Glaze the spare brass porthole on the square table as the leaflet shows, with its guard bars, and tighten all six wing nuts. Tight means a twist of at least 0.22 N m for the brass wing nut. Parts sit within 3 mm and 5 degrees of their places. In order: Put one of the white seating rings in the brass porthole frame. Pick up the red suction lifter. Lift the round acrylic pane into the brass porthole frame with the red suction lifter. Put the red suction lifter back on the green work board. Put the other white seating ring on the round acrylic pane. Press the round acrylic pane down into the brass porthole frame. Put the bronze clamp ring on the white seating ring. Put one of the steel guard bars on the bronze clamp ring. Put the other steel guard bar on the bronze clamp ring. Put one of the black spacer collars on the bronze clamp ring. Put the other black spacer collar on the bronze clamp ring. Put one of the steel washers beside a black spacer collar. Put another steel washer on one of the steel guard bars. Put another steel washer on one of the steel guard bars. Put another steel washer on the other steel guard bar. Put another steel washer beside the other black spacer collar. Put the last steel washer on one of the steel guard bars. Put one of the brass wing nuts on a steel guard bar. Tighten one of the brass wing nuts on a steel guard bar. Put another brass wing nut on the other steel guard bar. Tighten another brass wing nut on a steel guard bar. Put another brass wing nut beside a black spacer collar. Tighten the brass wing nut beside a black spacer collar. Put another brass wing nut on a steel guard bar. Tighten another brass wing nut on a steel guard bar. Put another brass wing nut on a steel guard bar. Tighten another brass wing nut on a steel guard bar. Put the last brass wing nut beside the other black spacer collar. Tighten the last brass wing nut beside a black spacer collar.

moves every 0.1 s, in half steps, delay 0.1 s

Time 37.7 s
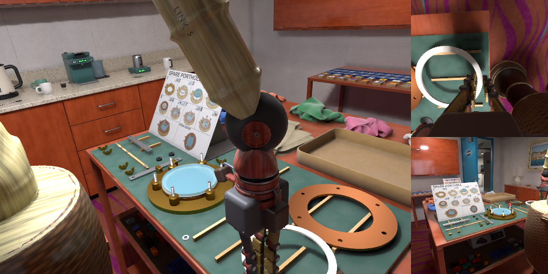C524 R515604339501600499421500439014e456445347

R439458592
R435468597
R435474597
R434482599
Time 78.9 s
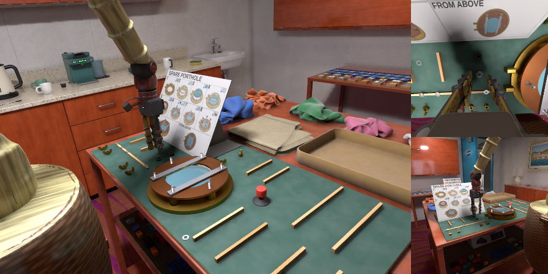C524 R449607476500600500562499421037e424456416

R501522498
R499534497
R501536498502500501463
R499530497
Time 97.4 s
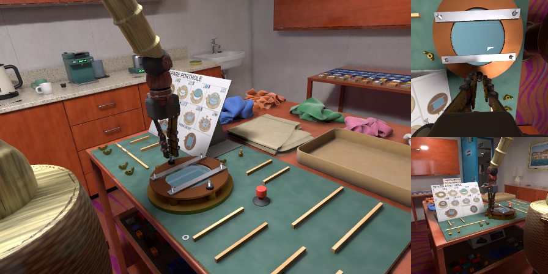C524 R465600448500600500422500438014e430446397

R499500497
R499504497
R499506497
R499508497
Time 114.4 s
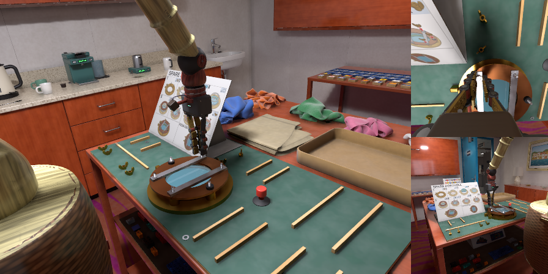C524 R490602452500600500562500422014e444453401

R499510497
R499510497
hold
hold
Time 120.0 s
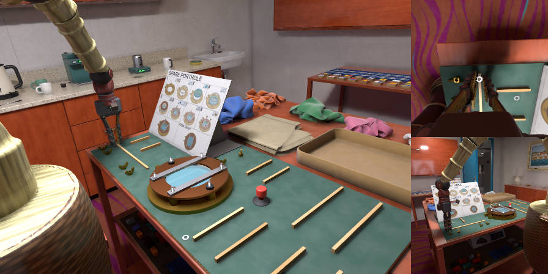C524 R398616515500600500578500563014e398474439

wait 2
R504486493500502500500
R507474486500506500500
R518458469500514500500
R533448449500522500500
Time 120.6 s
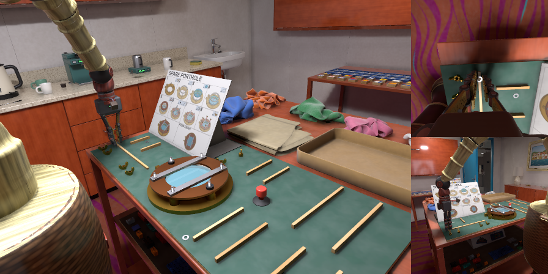C524 R399613514500600500580500560014e399469436

R548444428500530500500
R558448413498538499500
R564458402498540499500
R567468400498540499500
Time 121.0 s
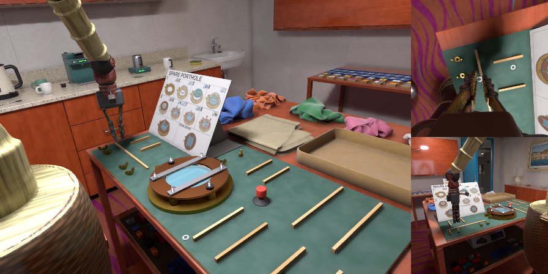C524 R410603498500600500592500539014e404456422

R568474398498542499500
R568478398498542499500
R569482396498542499500
R570484394498540499500
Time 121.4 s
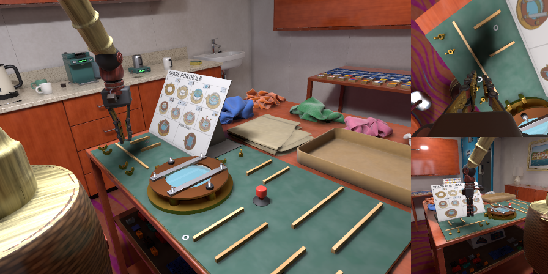C524 R424598476500600501600500509014e411447408

R570486394498540499500
R570488394496542500500
R569490396496542498500
R570492394498540499500
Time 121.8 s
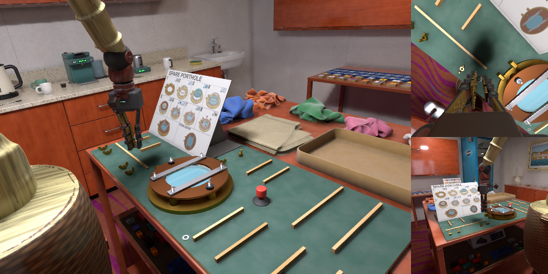C524 R439595454499600501598501478014e417441394

R570496394498540499500
R570496394496542498500
R570498394496542498500
R570502394498540499500
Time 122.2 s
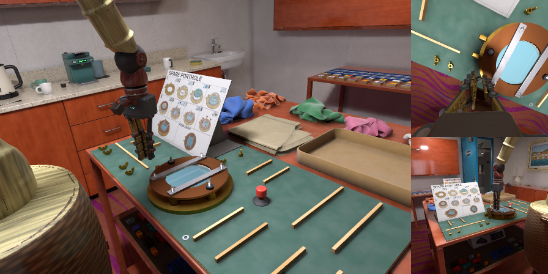C524 R454595432499600501587501450014e422438383

R568506398498540499500
R564508405496538498500
R551512423497530496500
R538516443497522496500
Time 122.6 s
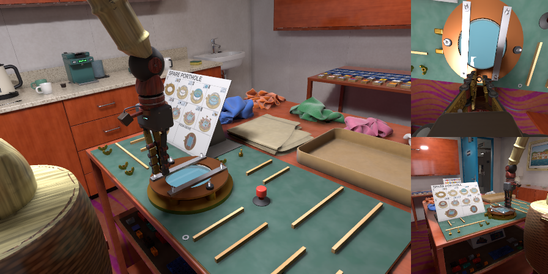C524 R468597411498600501569502428014e428438375

R522514466496512498500
R510510485
R502506496
R501502498499502497500
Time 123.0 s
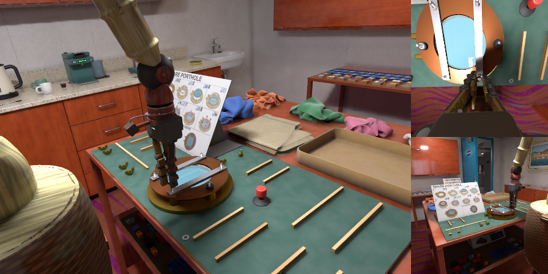C524 R472600405499600500563501423014e430439375

hold
R499498497500500500500
hold
hold
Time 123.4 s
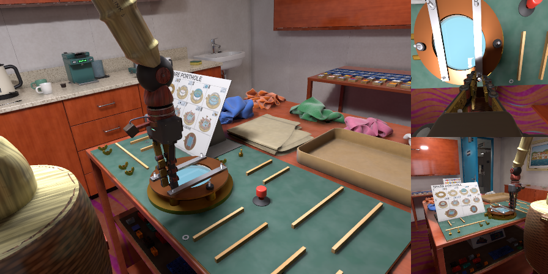C524 R472600405500600500563500422014e431440376

hold
R499500497
R499504497
R501506498
R500508500
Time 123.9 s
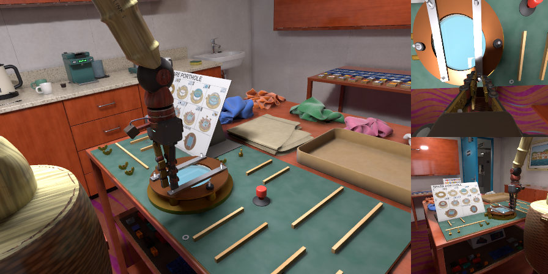C524 R472602405500600500563500422014e432440376

R498510499
R499510497
R499508497
R499504497
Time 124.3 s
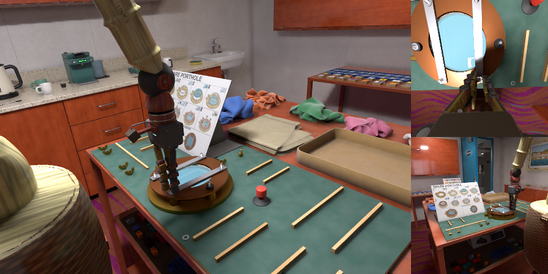C524 R472604405500600500563500422014e433442378

hold
hold
R499498497500500500510
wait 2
R499496497
hold
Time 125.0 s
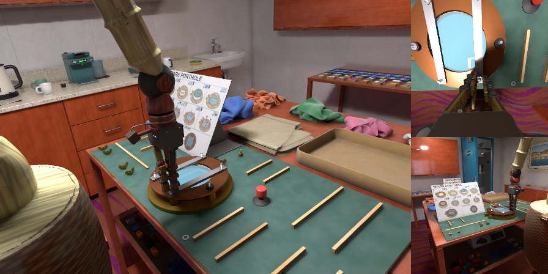C524 R472605405500600500563500422014e433442378

hold
hold
hold
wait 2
R501490498
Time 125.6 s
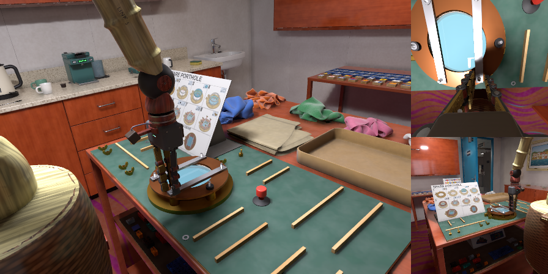C524 R472605405500600500563500422024e433442378

R499480497500502500500
R499472493500510500500
R500468487501522498476
R503466477500540500500
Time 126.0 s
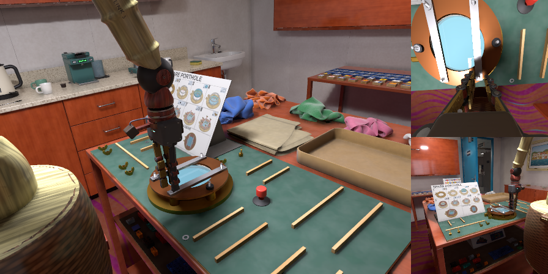C524 R472601405500600500559500419024e431440376

R503470468500556500500
R505480460500574500500
R505490451500588500500
R505498446497596501500
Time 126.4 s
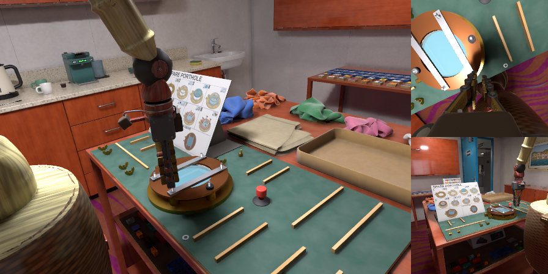C524 R473595396500600500506500400003e427436369

R505502446497598501500
R506506449498598499500
R504510448498598499500
R504514448500598500500
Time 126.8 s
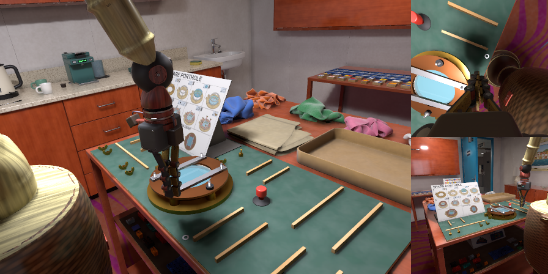C524 R474597385499600500437499422000e428436365

R505518451500598500500
R503524454497598501500
R501528458497598501500
R501532462498596499500
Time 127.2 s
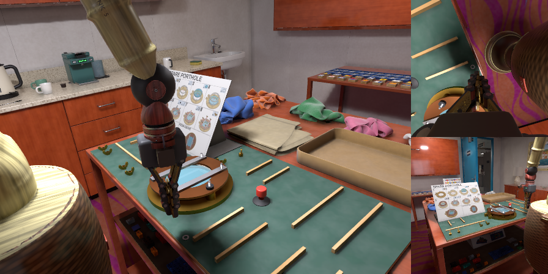C524 R475603375498600500401498485000e434439362

R503534468498594499500
R499532475500584500500
R500528482500570500500
R502520487498550499500
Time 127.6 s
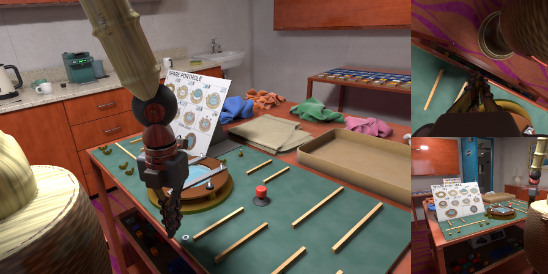C524 R475610370498600502411497546000e440443361

R499514493498532499500
R497506496
R496500498500504500500
hold
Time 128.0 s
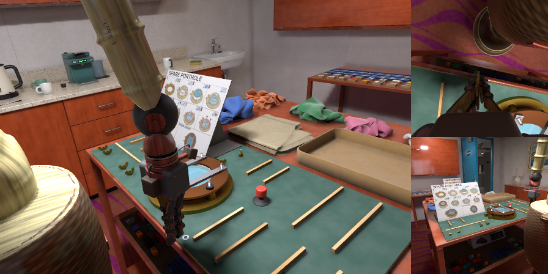C524 R475612369498600501419498559000e442444361

hold
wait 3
R497498501
hold
hold
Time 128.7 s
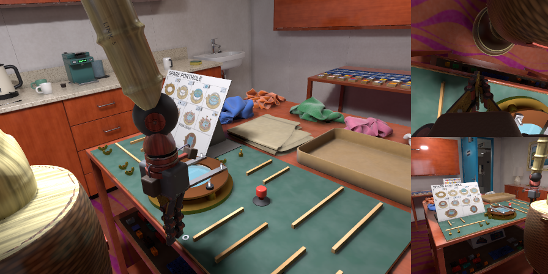C524 R475612369498600501419498559000e442444361

hold
R495500502501510498500
R494504504501520498500
R492512507500528500500
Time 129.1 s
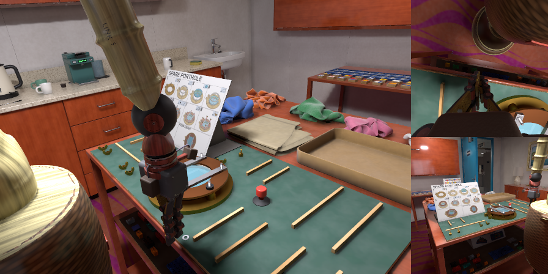C524 R475613370499600501424498565000e443445362

R494520508498532499500
R495522506499526497500
R496518503501516498500
R499510502
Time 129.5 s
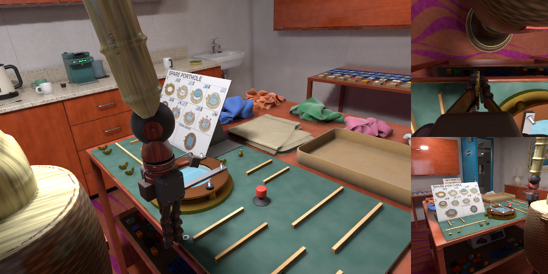C524 R474618371500600501437499578000e446448364

R504504502
R508502506
R514502512
R520502515
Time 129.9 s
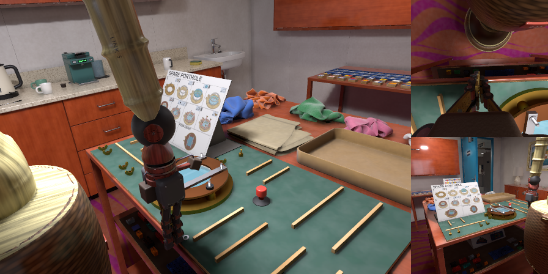C524 R475618372500600501438499578000e448449365

R517502515
R519502516
R517502515
R518502514
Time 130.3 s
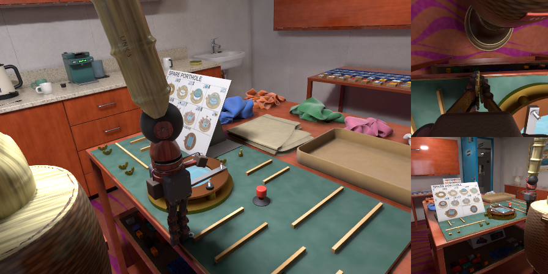C524 R478618375499600500438499578000e449449366

R517502515
R517502515
R515502514
R515502514
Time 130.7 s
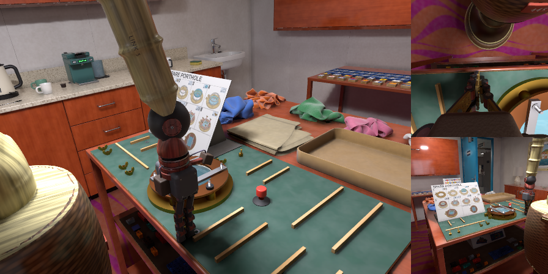C524 R481618377499600501438499578000e450450368

R512500511
R508494506
R501484503
R495472497
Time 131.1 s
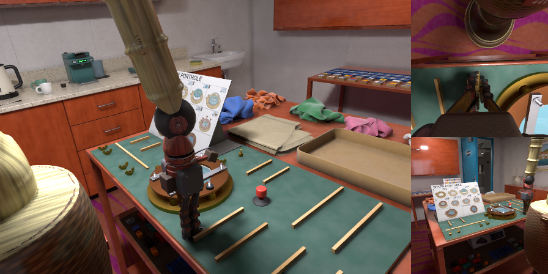C524 R483617379499600501437499578000e450449368

R492468494
R496474495
R496486498
R498494499
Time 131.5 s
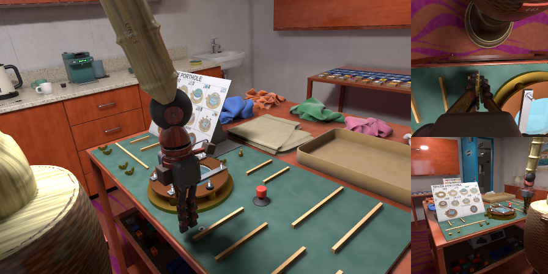C524 R482612378500600501437499578000e446446366

R498496499
hold
hold
R499504497
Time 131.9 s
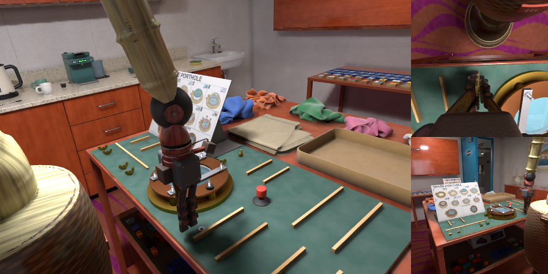C524 R482612378500600501437499578000e446446366

R500514496
R502522496
R502524496
R501518498
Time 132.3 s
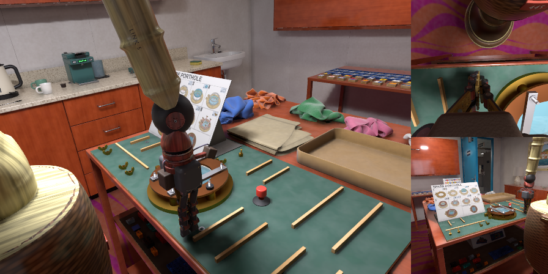C524 R483617378499600501437499578000e450449367

R502510501
R503504504
R506502505
R512502511
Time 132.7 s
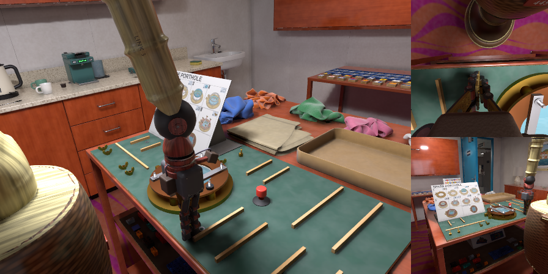C524 R483618378499600501437499578000e451450368

R519502516
R519502516
R519502516503500499500
R515502514
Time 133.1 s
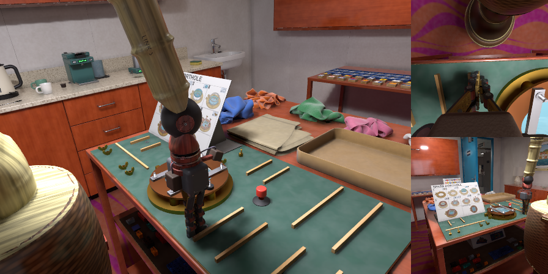C524 R487618381499600501438499578000e453451369

R516502513
R515502514
R517502515
R513502514
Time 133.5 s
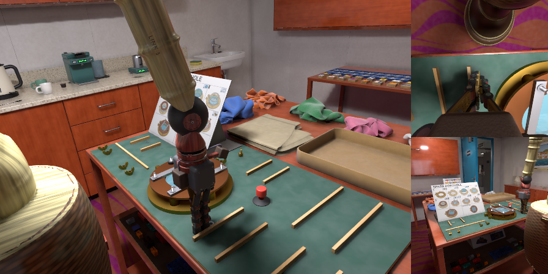C524 R489618383499600501438499578000e454452370

R515502514
R515502514
R515502514
R517502515
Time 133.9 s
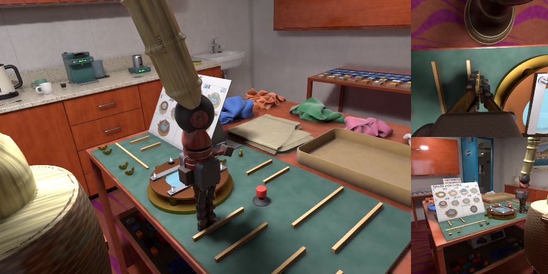C524 R493618385499600501438499578000e456453372

R517502515
R516502513
R511502510
R512500511
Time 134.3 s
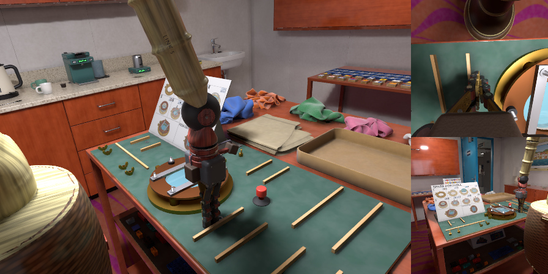C524 R496618388499600501438499578000e457454373

R509496509
R504484502500500500500
R502470496498500499525
R507462490497500496500
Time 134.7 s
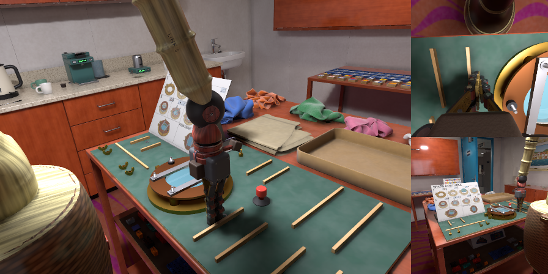C524 R498616389499600500438499578000e456452373

R518466487495500493500
R521480486494500495500
R519492489495500497500
R512496495496500498500
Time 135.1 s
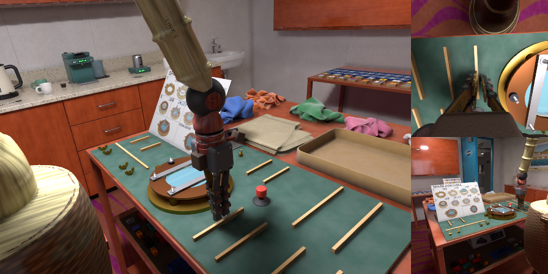C524 R502611386503600497438504578019e454450372

hold
hold
hold
hold
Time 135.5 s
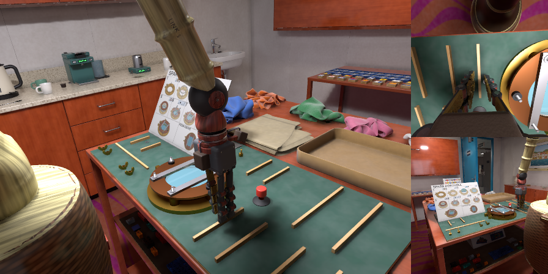C524 R503611386503600496438505578025e454450372

R498498499
R498502499
R498508499
R500516500
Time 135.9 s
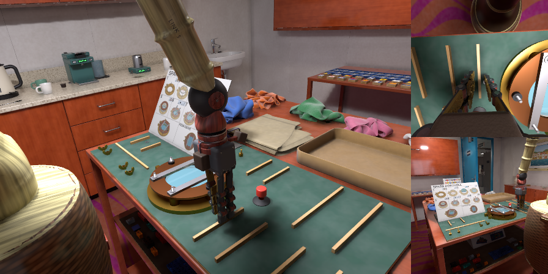C524 R503612386503600496438505578025e454450372

R500524500
R500524500
R500516500
R502506501
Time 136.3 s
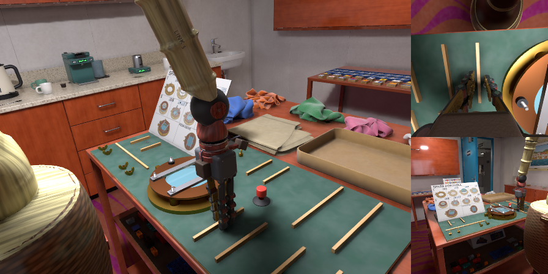C524 R503617387503600496438505578025e458454374

R504502505
R510502507
R517502511499500497500
R520502513
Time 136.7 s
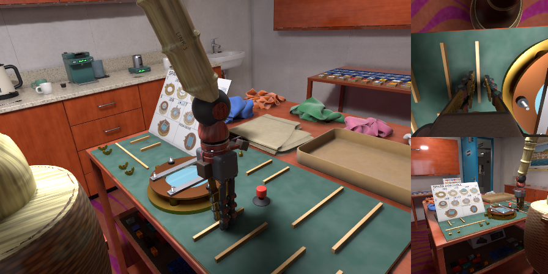C524 R504617387502600496437505578025e459455374

R521502515
R514504512
R515502510
R520502513
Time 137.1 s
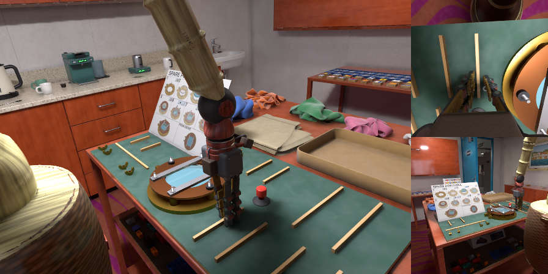C524 R507617390502600495437505578025e460456376

R520502513
R520502513
R519502512
R516502513
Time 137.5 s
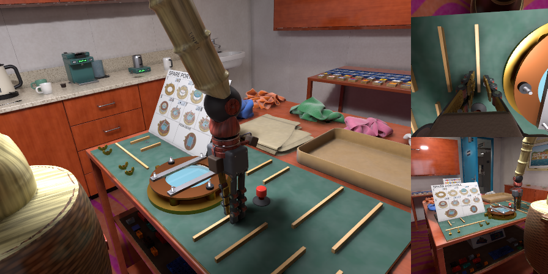C524 R512618393503600496437505578024e462457377

R511500510
R510500507
R511500510
R511500510
